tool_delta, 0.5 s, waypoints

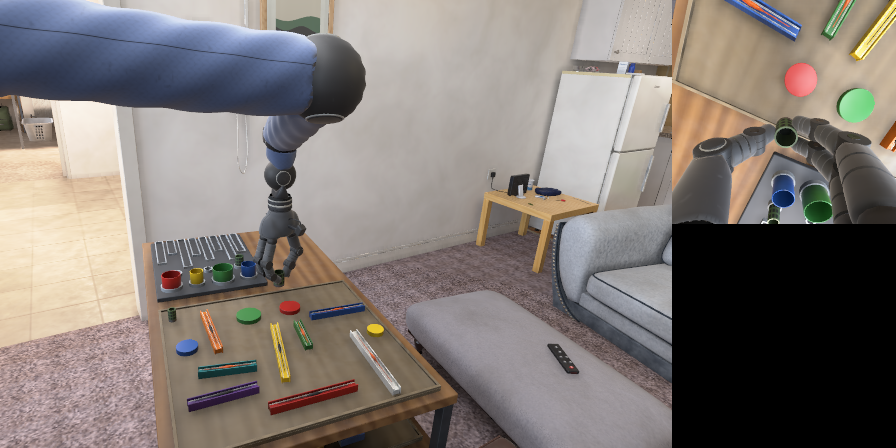R -121 537 1041, 0 100 0, -70 0 -71, 19, tips 0 -22 177, 15 20 178, -15 20 178. Base. Camera 616, 2 35 94, 100 -5 0

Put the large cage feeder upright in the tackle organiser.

R403557468499500505484t500508497i500492498m500495499 B500500500
